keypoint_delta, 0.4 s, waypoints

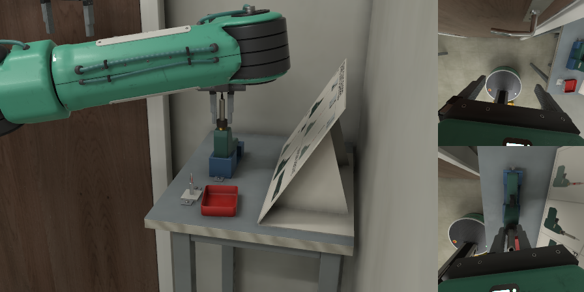R 5 380 1089, 0 100 0, 100 0 -2, 26. L -373 188 1210, 0 100 0, 92 0 -38, 110. Base. Camera 529, 0 38 92, 100 1 0

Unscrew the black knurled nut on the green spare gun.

R500499500486501507515501494 L500500500500500500500500500 B500500500
